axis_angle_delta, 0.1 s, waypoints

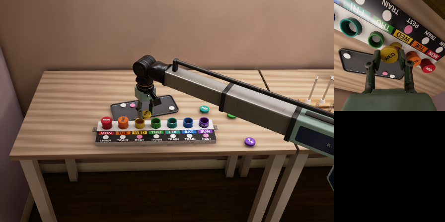R 769 -490 946, 0 0 -100, 85 53 0, 43. Base. Camera 753 573 1842, -5 -77 -64, -100 4 3

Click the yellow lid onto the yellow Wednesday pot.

position: 2.6 -0.4 -0.6; rotation: 0.00 -0.01 -1.00 7.7; gripper: 3.4
base: 0.0 0.0 0.0
